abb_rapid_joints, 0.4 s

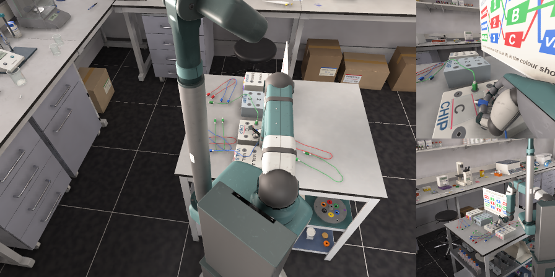R joints -34 69 108 -51 56, 514 347 42, 9 66 -75, 99 -13 0, 1, tips 18 34 107, 18 57 108, 7 43 69. Torso joints 822. Base. Camera -366 -159 1173, 46 45 -76, 66 -75 -5
MoveAbsJ [-33.7,69.4,107.7,-50.6,55.7], vmax, fine, tool0;
g_MoveTo 0.8;
Set_thumb [18.0,34.2,106.9];
Set_index [18.4,56.7,108.4];
Set_middle [6.7,43.4,68.9];
Set_torso [822.2];
Set_base [0.0,0.0,0.0];

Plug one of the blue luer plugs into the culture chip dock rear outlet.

MoveAbsJ [-33.7,68.4,108.4,-50.4,55.3], vmax, fine, tool0;
g_MoveTo 0.0;
Set_thumb [19.9,51.2,96.7];
Set_index [22.3,40.1,97.5];
Set_middle [6.8,43.4,64.0];
